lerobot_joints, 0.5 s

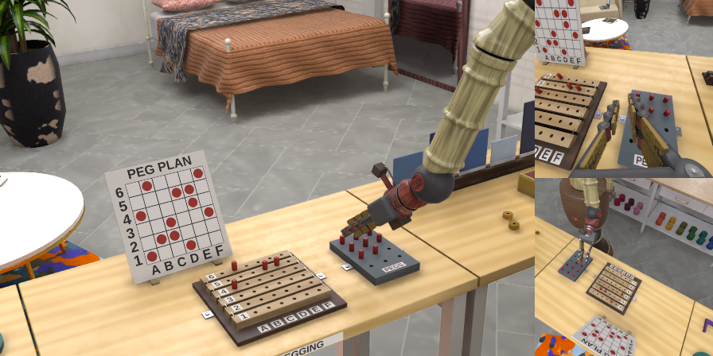R joints -38 6 57 97 -133 33 -19, 577 279 108, 75 6 -66, 8 -100 0, 18. Torso joints 289. Camera -404 1189 851, 75 -52 -41, -59 -81 -5
{"j1.pos": -37.5, "j2.pos": 5.8, "j3.pos": 57.5, "j4.pos": 96.5, "j5.pos": -132.6, "j6.pos": 33.5, "j7.pos": -19.2, "grip.pos": 14, "t1.pos": 289.0}

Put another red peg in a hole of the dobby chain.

{"j1.pos": -33.3, "j2.pos": 3.4, "j3.pos": 63.2, "j4.pos": 98.6, "j5.pos": -138.5, "j6.pos": 37.2, "j7.pos": -12.9, "grip.pos": 14, "t1.pos": 288.9}
